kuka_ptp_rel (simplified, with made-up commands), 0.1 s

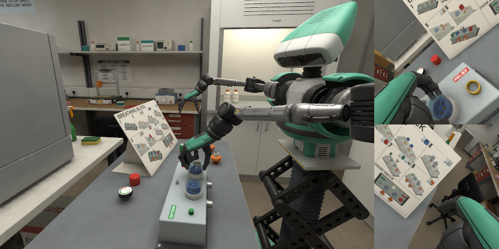R joints 99 74 -86 105 -107 65 -146, 544 -337 193, 0 0 -100, 100 0 0, 96, tips 15 -12 123, 21 106 124, 4 106 125, -13 107 122, -28 104 102. L joints 123 70 -124 128 59 -56 62, 465 213 119, 0 0 -100, -99 12 0, 42, tips 15 -18 124, 24 -74 125, 6 -74 125, -10 -43 56, -22 -42 51. Torso joints 270. Base. Camera 433 799 438, 10 -95 -28, -99 -11 1

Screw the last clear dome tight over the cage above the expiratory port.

R: PTP_REL {A1 -0.01, A2 -0.06, A3 -0.01, A4 -0.07, A5 0.00, A6 -0.01, A7 -0.02}
L: PTP_REL {A1 -0.03, A2 -0.05, A3 0.01, A4 -0.07, A5 0.02, A6 0.03, A7 -0.02}
L: GRIP(26.8)
